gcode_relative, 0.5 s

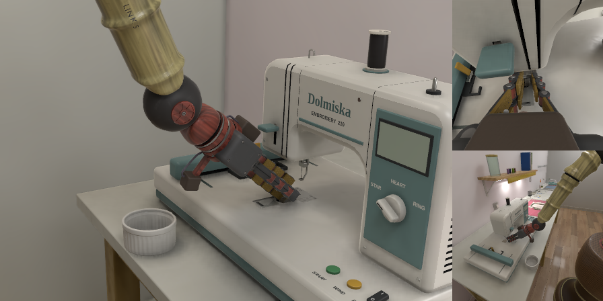R 590 412 94, 68 37 -64, 40 -91 -11, 17. Camera 399 -497 472, 9 94 -32, 100 -9 2

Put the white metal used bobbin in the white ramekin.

G91 G1 X0.7 Y0.2 Z-4.5 A0.3 B0.0 C0.4 S9.0
